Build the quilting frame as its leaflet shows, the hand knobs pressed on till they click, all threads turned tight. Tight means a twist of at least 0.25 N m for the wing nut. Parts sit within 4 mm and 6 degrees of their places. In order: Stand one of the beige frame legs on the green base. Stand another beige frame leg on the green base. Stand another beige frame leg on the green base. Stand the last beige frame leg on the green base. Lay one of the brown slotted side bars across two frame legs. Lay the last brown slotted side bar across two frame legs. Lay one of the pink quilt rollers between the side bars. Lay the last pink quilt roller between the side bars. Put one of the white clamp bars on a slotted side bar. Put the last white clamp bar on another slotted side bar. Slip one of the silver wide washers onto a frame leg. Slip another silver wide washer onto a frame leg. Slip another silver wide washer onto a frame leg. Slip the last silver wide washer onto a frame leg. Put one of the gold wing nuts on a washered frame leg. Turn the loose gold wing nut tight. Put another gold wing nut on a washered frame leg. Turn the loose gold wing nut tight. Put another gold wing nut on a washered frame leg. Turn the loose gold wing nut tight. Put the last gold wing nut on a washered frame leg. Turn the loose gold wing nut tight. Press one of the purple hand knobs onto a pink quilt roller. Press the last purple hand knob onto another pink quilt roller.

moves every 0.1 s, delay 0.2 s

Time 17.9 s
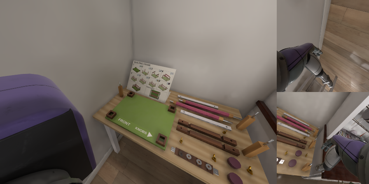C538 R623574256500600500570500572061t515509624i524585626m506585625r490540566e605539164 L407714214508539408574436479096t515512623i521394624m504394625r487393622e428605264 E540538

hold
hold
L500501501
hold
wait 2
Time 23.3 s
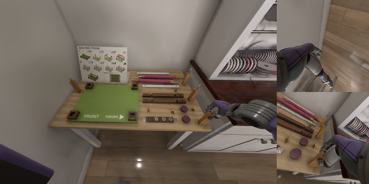C547 R597614312500600500528500596023t515525625i524563626m506563625r490540560e620547221 L423711176549540422575436515096t515512623i521394624m504394625r487393622e420601230 E513547

R470469502500498500500e500495511
R458480503500497500500e497502520
R451491504500496500500r500501498
R447497505500496500500
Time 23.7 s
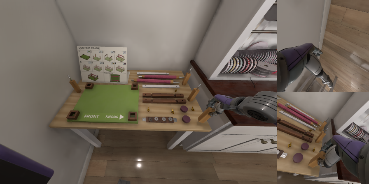C547 R591602313500600500526500596023t515525625i524563626m506563625r490541558e621545222 L423711176549540422575436515096t515512623i521394624m504394625r487393622e420601230 E513547

R447498505500497500500
R447499505499497500500
R447499504499496500500e481515538
R448498504500496500500e478513538
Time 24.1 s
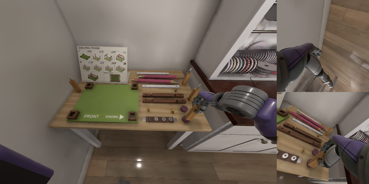C547 R567600314500600500521500598023t515525625i524563626m506563625r490542556e615553238 L423710176549540422575436515096t515512623i521394624m504394625r487393622e419601230 E513547

R447498504500496500500e475514538
R448499504500496500500e471515538 L500500500
R447498505500496500500e467513538
R448498505500497500500e465511536
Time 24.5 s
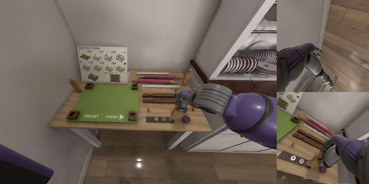C547 R545599316500600500515500599023t515525625i524563626m506563625r490542556e605558254 L423711176549540422575436515096t515512623i521394624m504394625r487393622e419601230 E513547

R447499504500497500500e462509534
R447499504500496500500e460508532
R448498504500496500500e459506529
R447498505500496500500e456505527
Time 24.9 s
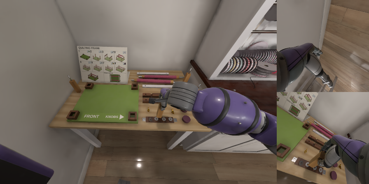C547 R526599318500600500512500599023t515525625i524563626m506563625r490542556e593562265 L423711176549540422575436515096t515512623i521394624m504394625r487393622e420601230 E513547

R448498504500497501500e456503523
R449499504500497501500e456502520
R454500504501497500500e460501516
R467504503501497500500e471502509
